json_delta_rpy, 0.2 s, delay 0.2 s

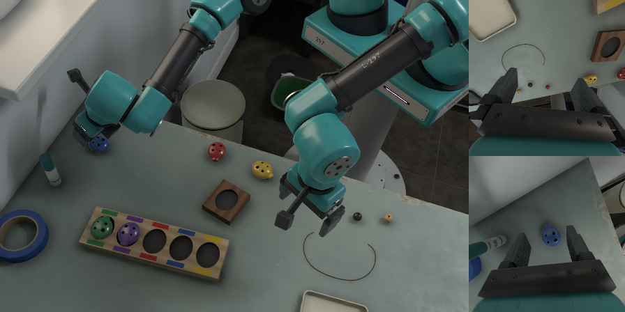R 878 -231 72, 12 -47 -88, -98 -21 -2, 64. L 700 263 159, 0 0 -100, 0 -100 0, 94. Camera 1141 501 963, -42 -42 -81, -75 66 4

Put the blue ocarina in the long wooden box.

{"right": {"position": {"x": -0.3, "y": -0.5, "z": -0.7}, "rotation": {"roll": 0.1, "pitch": 0.0, "yaw": -0.3}}}
